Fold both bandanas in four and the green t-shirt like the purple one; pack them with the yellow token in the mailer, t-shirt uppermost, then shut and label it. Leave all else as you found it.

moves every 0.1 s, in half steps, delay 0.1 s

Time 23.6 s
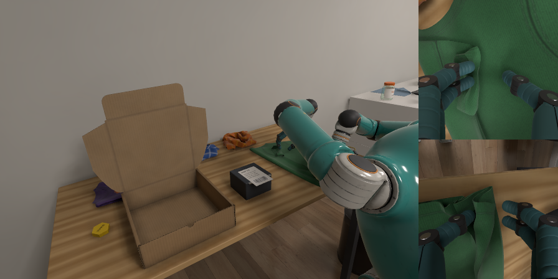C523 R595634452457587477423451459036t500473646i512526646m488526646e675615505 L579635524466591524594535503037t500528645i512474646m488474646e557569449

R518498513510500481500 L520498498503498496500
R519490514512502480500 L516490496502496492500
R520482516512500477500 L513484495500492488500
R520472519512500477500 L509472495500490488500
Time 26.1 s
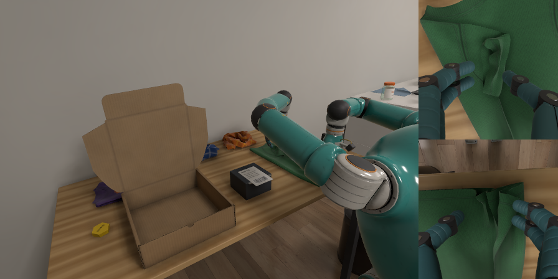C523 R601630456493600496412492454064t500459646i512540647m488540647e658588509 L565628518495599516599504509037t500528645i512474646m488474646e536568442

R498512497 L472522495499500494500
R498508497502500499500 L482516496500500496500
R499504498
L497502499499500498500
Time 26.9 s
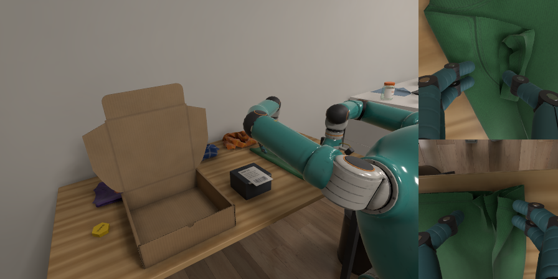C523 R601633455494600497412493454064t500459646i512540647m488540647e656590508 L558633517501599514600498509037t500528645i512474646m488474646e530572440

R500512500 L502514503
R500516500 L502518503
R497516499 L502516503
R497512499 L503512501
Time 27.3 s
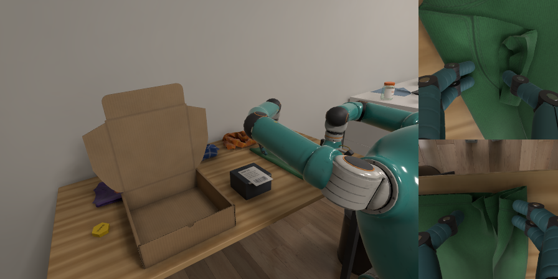C523 R601636455494600497412493454064t500459646i512540647m488540647e656591508 L559636517501599514600498509037t500528645i512474646m488474646e530573440

R500506500 L500508500
R500504500 L500506500
R500504500 L500506500
R500506500 L501506502
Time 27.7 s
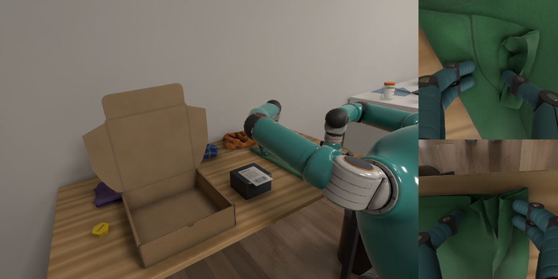C523 R600637455494600497412493454064t500459646i512540647m488540647e656592508 L559637517501599514600498509037t500528645i512474646m488474646e530574440

R500506500
L500506500t500496500i500503500m500503500
R500504500 Lt500492498i500506499m500506499
Lt500490498i500508499m500508499
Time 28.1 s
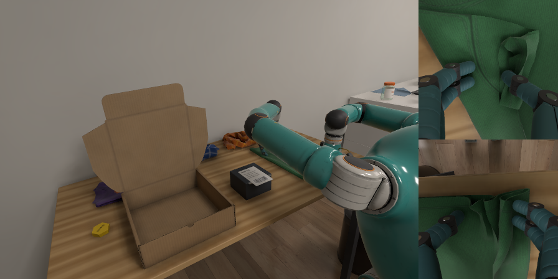C523 R600638455494600497412493454064t500459646i512540647m488540647e656593508 L559637517501599514600498509034t500526645i512476646m488474646e530574441

R500504500i500501500 L500506500t500494499i500505499m500505500
Lt500498500
Lt500500501i500501500
Lt500501501i500500501
Lt500501501m500500501
Rt500495500i500505500m500505500 Lt500502501i500499501
R497504499t500485500i500515500m500515500 L503506501t500510502i500490501m500491502
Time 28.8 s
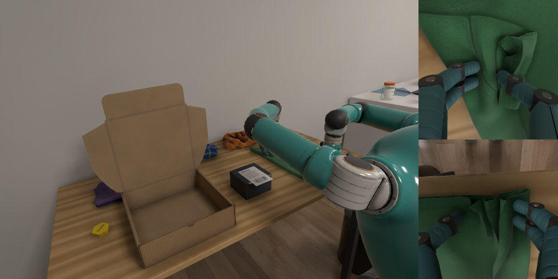C523 R600638455494600497412494454064t500458645i512541646m488540647e656593508 L559637517501599514600498509022t500520645i512481646m488480646e530574441

R495504498t500476499i500524499m500522499 L505506502t500526503i500474502m500475503
R495504498t500476498i500523498m500515500 L505506502t500536500i500465500m500465501
R495504498t500482497i500516498m500506500 L503508501t500532498i500468498m500465499
R494502497i500501500 L502510499t500524496i500476496m500468497
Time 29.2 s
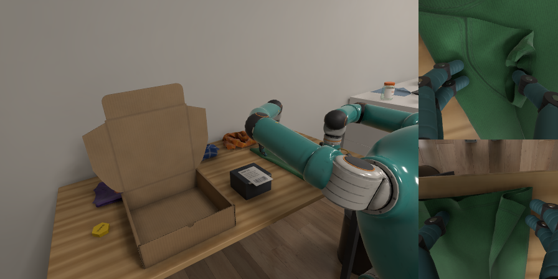C523 R600638455494600497412494454109t500435645i512565646m488560647e655593508 L560637518501599514600498509074t500548647i512454648m488461647e531574441

R494502497t500496499i500493501 L502508499t500510498i500489498m500474496
R494502497498500501500t500499500i500492501 L503506501t500501500i500499500m500481497
R494502497t500502501 L503506501t500497501i500503501m500487498
R494502497t500505502 L504504500t500497501m500494499
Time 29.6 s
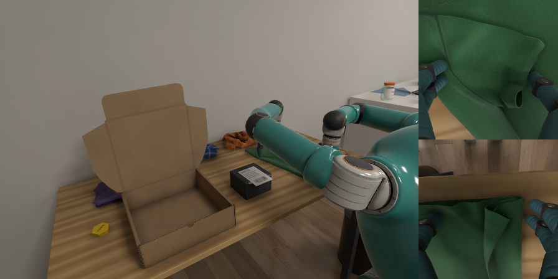C523 R598639454494600497412493453114t500428643i512561646m488560647e654593508 L561638518500599514600498509108t500562645i512439646m488434645e532574441

R494504497t500508502 L504502500i500503501m500498500
R494504497t500509502 L505504502t500498501i500504501m500501501
R494504497t500510502 L505504502t500489501i500510501m500513503
R494504497t500511502 L505506502t500479501i500518502m500523505
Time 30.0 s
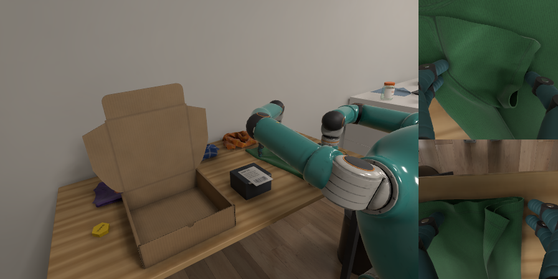C523 R597639453495600497412494453110t500432644i512560646m488560647e652593507 L562638518500599514600498509106t500558646i512440646m488431644e532574442

Rt500511502 L507506501t500470498i500526500m500531503
R497504499t500510502 L509508500t500479498i500519500m500525502
Rt500509502 L509508500t500492499i500509500m500517501
R497506499 L509508500t500503500i500501499m500510500
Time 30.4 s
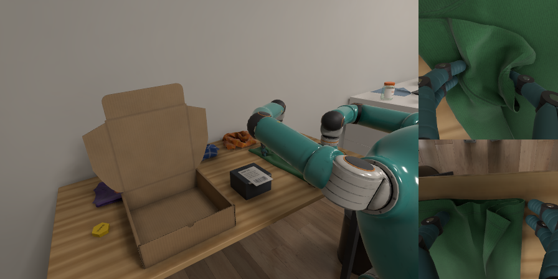C523 R596638453495600497412494453103t500439645i512560646m488560647e651593507 L563637518499599514600500509055t500530645i512464647m488451647e533574442

L510508501t500506500i500499499m500507499
R497504499 Lt500496499i500507499m500515499
L507506501t500496499i500506499m500512499
L507506501t500498500i500503500m500508500
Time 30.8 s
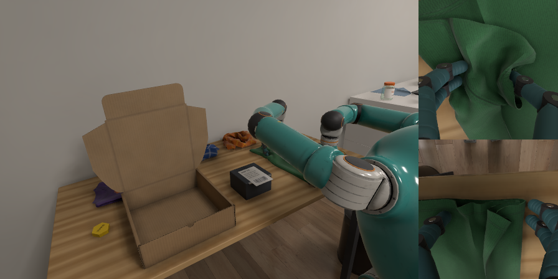C523 R596638453495600497412494453101t500441646i512560646m488560647e650593507 L564637518500599514600499509051t500531645i512467646m488459646e534574442

R500506500t500505501 L509506500t500500501i500502500m500506500
L509506500
R500504500t500504501 L510506501m500504500
L508506502
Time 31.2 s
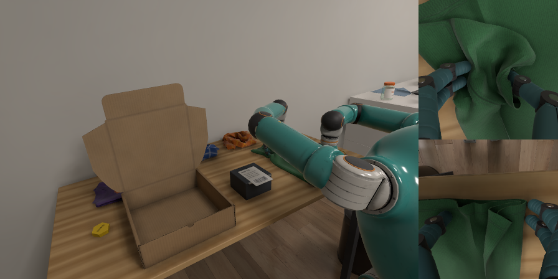C523 R596638453495600497412494453101t500442646i512560646m488560647e651593507 L565637518500599514600499509047t500531645i512470646m488463646e534574443

Rt500503501 L507506501m500503501
hold
Rt500502501 Lt500501500
Rt500502500
L503506501
Rt500501500
R500506500
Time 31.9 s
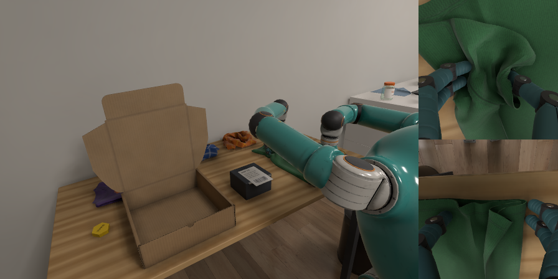C523 R596638453495600497412494453101t500442646i512560646m488560647e651593507 L566637518500599514600499509048t500531645i512470646m488462646e535574443

Rt500501500
L501504502
Rt500501500
Rt500500501 L499504503
Rt500499500 L497502504
L497502504
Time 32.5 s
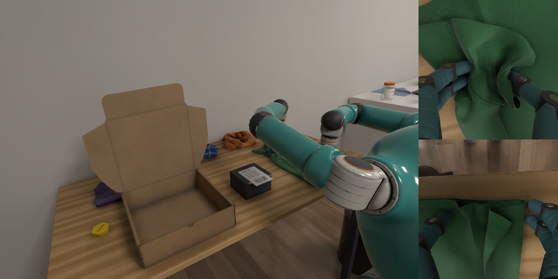C523 R596638453495600497412494453101t500441646i512560646m488560647e651593507 L566637518500599514600498509047t500531645i512470646m488464646e535574443

L497502504
L497502504
L497502504
L498502505
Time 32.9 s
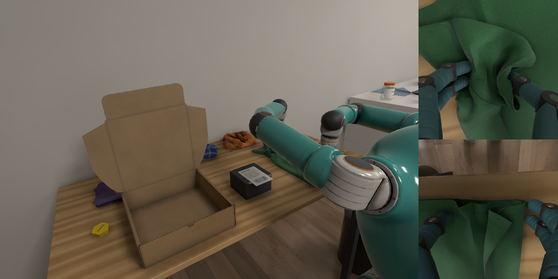C523 R596638453495600497412494453101t500441645i512560646m488560647e651593507 L565637519501599514600498509046t500531645i512470646m488465647e535574443

Rt500499500 L497502506
hold
L497502504
L497502504
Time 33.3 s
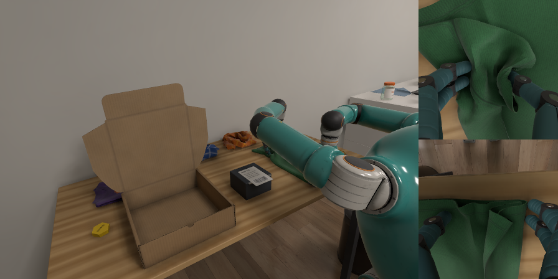C523 R596638453495600497412494453102t500441645i512560646m488560647e651593507 L565637520501599514600498509046t500531645i512470646m488466647e536575443

L496502505
L496500505
Rt500498501
L499502503
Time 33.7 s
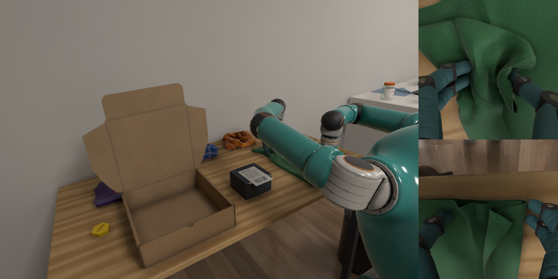C523 R596638453495600497412494453102t500441645i512560646m488560647e651593507 L564637520501599514600498509046t500531645i512470646m488466647e536575444

Rt500498500
hold
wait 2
L498500501500502496500t500501500i500499501m500499500
L498498501500502488500t500506500i500494501m500495500
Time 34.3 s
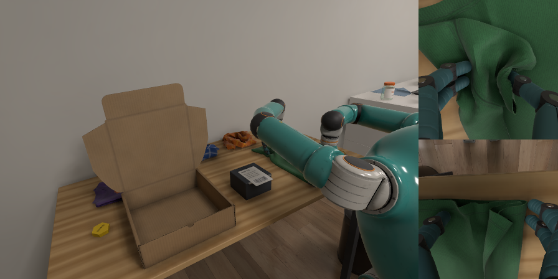C523 R596638453495600497412494453103t500439646i512560646m488560647e651593507 L564637521501599514600498509046t500531645i512470646m488466647e536575444

L496498500502502483500t500512500i500488500m500491500
Rt500499500 L496498500502502483500t500512500i500487500m500491500
Rt500500499 L495498498502504483500m500492500
Rt500501500 L493498499501502481500m500492500
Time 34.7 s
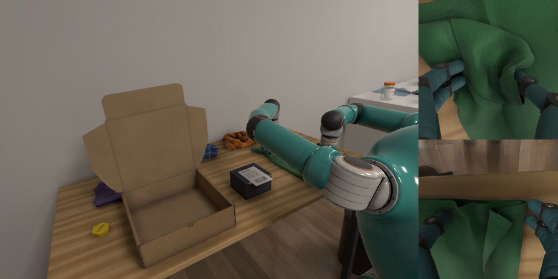C523 R596638453495600497412494453103t500439645i512560646m488560647e651593507 L564636521512598515599486507066t500543645i512459647m488460646e532576442

L493500499501502486500i500498500
Rt500500501 L493504499m500494501
L493506499m500494501
L493506499m500494501
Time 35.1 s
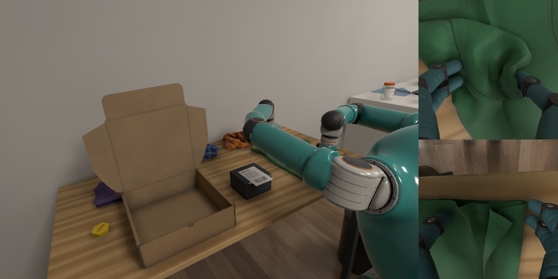C523 R596638453494600497412494453103t500439645i512560646m488560647e651593507 L563635520520597516598479506070t500545645i512457647m488458646e529578440

L493506499
L493504499m500494501
L493504499
L493506499m500494500
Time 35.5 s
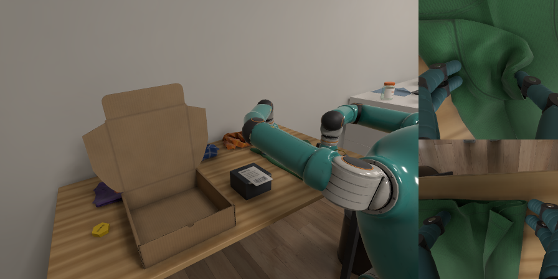C523 R596638453495600497412494453103t500440646i512560646m488560647e651593507 L562635520520597516598479506071t500545645i512456647m488456647e528578440

L496506500
hold
Rt500501500 L498504501
hold
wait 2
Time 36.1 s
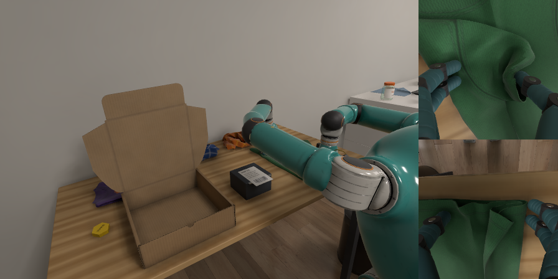C523 R596638453495600497412494453102t500440645i512560646m488560647e651593507 L561635520520597516598479506072t500545645i512456647m488455647e528578440

Lm500497501
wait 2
R500504500 L500504500
R500502500500500500500 Lm500497500
L500502500m500498500
R499498503499500498500 L500498500
R501494502501500497500 L503496501500498500500
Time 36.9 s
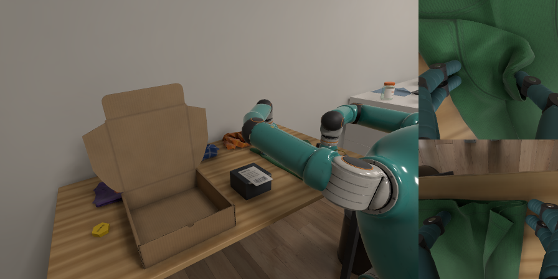C523 R596638453495600497412495453102t500440645i512560646m488560647e650593507 L561635520520597515598479506072t500545645i512456647m488455647e528578440

R502492503503500496500 L504494500
R505492504504500495500e495482498 L507494501m500499500
R506492506503500494500t500499500e497472499 L511494499m500502500
R510494510503500494500e506470503 L521498497499500503500
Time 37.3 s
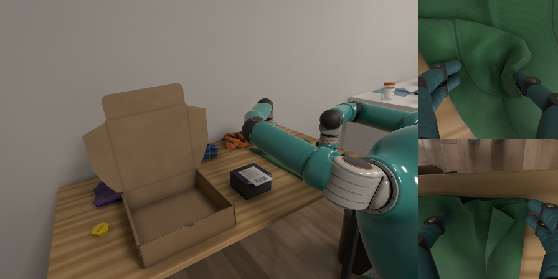C523 R597636454499600499412499453102t500440646i512560646m488560647e649591507 L562633520520597516598479507073t500545645i512456647m488453647e528577440

R516494512503500494500e512474505 L533500493498500505500
R520494512503500494500e515482506 L539500492497500506500
R520494512 L539500492
R519494510501500497500 L540502494497500504500
